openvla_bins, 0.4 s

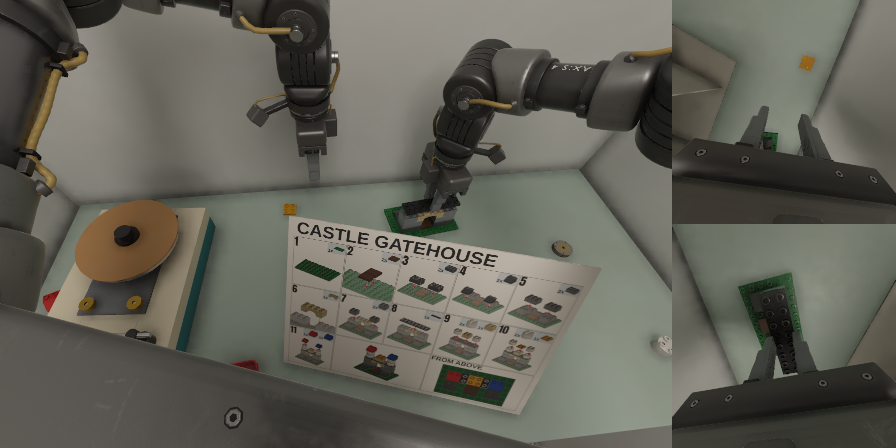R 213 -53 679, 0 57 82, 22 80 -56, 24. L -44 -116 605, 0 57 82, -11 -82 57, 42. Base. Camera 626, 0 -57 -82

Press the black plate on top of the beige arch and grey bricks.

127 130 131 128 128 128 1 128 128 128 128 128 128 98 128 128 128
